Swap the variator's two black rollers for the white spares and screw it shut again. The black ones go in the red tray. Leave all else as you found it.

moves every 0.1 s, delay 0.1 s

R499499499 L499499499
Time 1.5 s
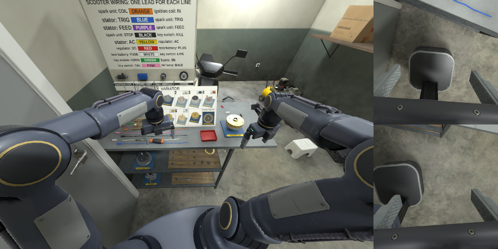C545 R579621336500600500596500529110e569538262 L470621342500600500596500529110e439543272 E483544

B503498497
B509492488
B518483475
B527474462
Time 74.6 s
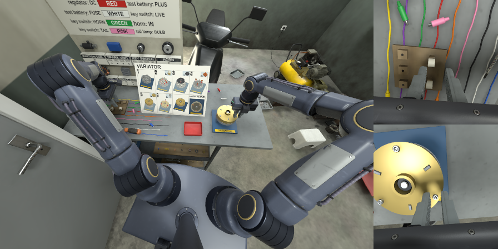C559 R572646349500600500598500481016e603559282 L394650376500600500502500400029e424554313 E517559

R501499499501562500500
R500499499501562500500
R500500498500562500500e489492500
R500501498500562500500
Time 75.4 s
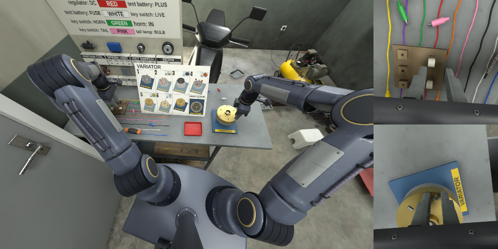C559 R572646349500600499466500406016e592551282 L394651376500600500502500400029e424554313 E517559

hold
hold
hold
hold
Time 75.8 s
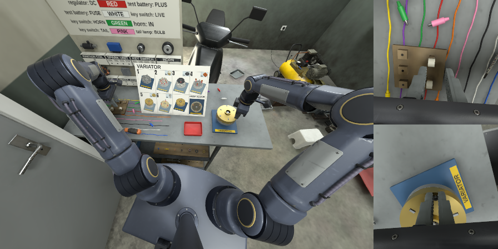C559 R572646349500600500461500408007e591551282 L394650376500600500502500400029e424554314 E517559

hold
R501499499500475500500e509506501
R501499499500450500500
R501499499500438501500
R500499499500438501500
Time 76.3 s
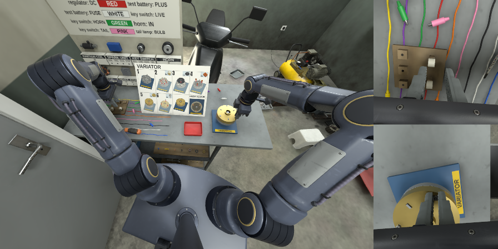C559 R572646349501600500483500402007e594552282 L394651376501600500502500400029e424554314 E517559

R500499499500439500500e515512501
R500499499500438500500
R501499498500437500500
R501499498500438500500
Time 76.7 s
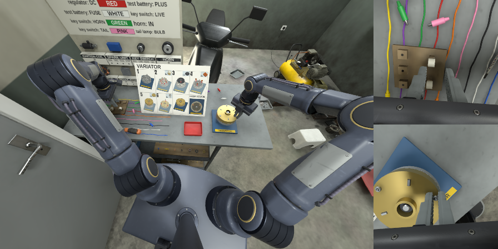C559 R572646349500600500566500425007e600556282 L393650375501600500502500400029e424554313 E517559

R501499498500438500500e514513502
R501499498500438500500
R501499498500438500500
R501499498500437500500e512514503
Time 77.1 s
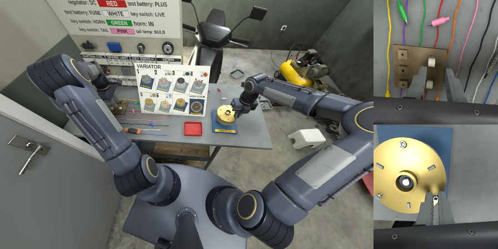C559 R572646349500600500599500516007e605561282 L393650375501600500502500400029e424554313 E517559

R501499498500437500500
R502499498500437499500
R502499498500439499500e510515503
R502499499500438499500
